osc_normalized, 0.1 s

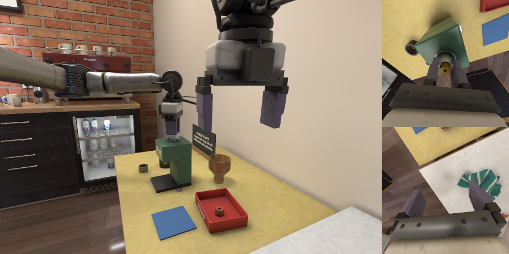R 500 64 324, 2 3 -100, 98 -19 1, 94. L 521 468 210, 0 1 -100, -54 -84 0, 28. Camera 330 -160 375, 37 90 -23, 92 -38 1

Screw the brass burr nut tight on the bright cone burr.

[0.000, 0.000, 0.000, 0.000, 0.000, 0.000, -1.00, 0.000, 0.000, 0.000, 0.001, -0.009, 0.333, 0.40]
